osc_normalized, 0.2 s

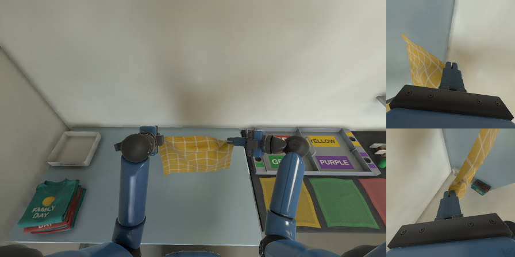R 523 -152 406, 41 81 -41, -72 2 -69, 2. L 524 145 434, 71 -1 -70, 70 0 71, 2. Base. Head 0 50. Camera 107 0 976, 64 0 -77, 0 -100 0

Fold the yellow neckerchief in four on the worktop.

[0.010, -0.017, 0.007, -0.035, -0.034, -0.010, 0.91, -0.003, 0.002, -0.025, 0.003, 0.001, 0.006, 1.00, 0.000, 0.000, 0.000, 0.000, 0.000]
